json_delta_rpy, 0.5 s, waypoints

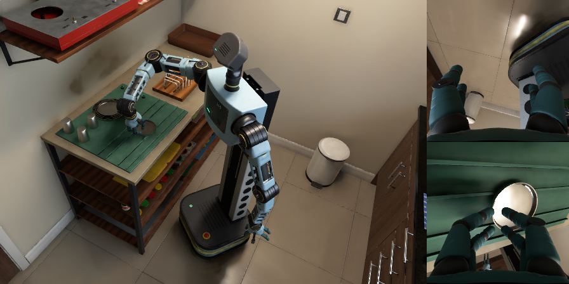R 399 -303 909, -27 -19 -94, -78 -54 33, 11, tips 19 -13 131, 19 14 131, -19 13 131, -19 -13 131. L -64 328 481, -31 -5 -95, 70 -68 -19, 112, tips 19 66 131, 19 -66 131, -19 -66 131, -19 66 131. Base. Camera 705 936 2128, -38 -59 -72, -89 45 10

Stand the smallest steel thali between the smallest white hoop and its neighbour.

{"right": {"position": {"x": -0.6, "y": -2.0, "z": -38.1}, "rotation": {"roll": 0.0, "pitch": -0.1, "yaw": 0.0}, "thumb": {"thumb_x": 0.0, "thumb_y": -0.6, "thumb_z": -0.1}, "index": {"index_x": 0.0, "index_y": -0.3, "index_z": 0.6}, "middle": {"middle_x": 0.0, "middle_y": -0.3, "middle_z": 0.2}, "ring": {"ring_x": 0.0, "ring_y": 0.0, "ring_z": -0.1}}, "left": {"position": {"x": 0.4, "y": 0.1, "z": 0.0}, "rotation": {"roll": 0.1, "pitch": 0.0, "yaw": 0.0}}, "base": {"forward": -0.2, "left": 0.0, "turn_left": 0.0}}
